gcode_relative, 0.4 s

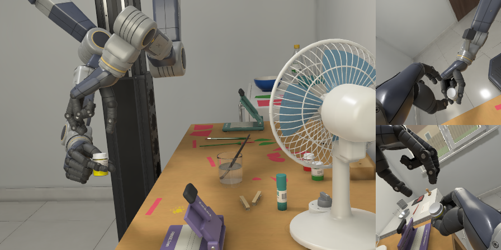R 498 111 151, 42 85 -31, 91 -39 16, 4, tips 16 31 123, 19 53 123, 6 47 61, -11 43 56, -22 42 50. L 488 99 244, 0 -1 -100, 1 100 -1, 46, tips 15 -17 124, 23 -78 125, 6 -77 125, -10 -40 66, -22 -39 59. Camera 1439 460 462, -96 -16 -22, -15 99 -8

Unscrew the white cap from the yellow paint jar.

T1 G91 G1 X0.0 Y0.0 Z0.0 A0.0 B0.0 C0.0 S0.0
T2 G91 G1 X0.3 Y-0.5 Z-13.1 A0.5 B-0.2 C-15.3 S45.8
